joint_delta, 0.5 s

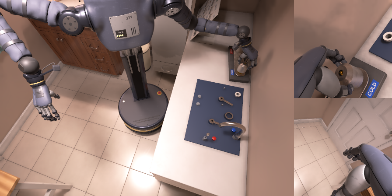R joints 22 123 -52 138 52 -23 61, 351 -409 323, 0 0 -100, 100 0 0, 96, tips 15 -12 123, 21 106 124, 4 106 125, -13 107 122, -28 104 102. L joints -29 30 59 86 51 -58 -18, 222 702 117, 0 0 -100, -81 -58 0, 47, tips 16 -16 124, 24 -78 125, 7 -78 125, -10 -43 56, -22 -41 51. Torso joints 834. Base. Camera 800 0 1011, -49 3 -87, 21 97 -8

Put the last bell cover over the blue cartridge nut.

R500500499500500501500500t500500500 L507496491483499516489485t501479496i499510498m500510497r500500500l500500500 B500500500
